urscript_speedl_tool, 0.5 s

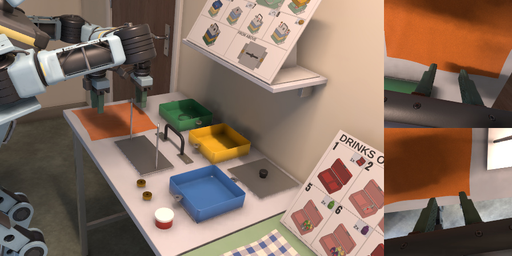R -286 610 1226, 0 100 0, 60 0 -80, 40. L -149 653 1391, 0 100 1, -51 -1 86, 40. Base. Camera 711, 4 48 88, 100 -9 0

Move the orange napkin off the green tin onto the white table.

speedl(in_tool([-0.023, -0.132, 0.077, 0.00, -0.02, 0.19]), a=5) # right
rq_move(163) # right
speedl(in_tool([0.000, 0.000, 0.000, 0.00, 0.00, 0.00]), a=5) # left
rq_move(163) # left
set_base([0.000, 0.000, 0.000])
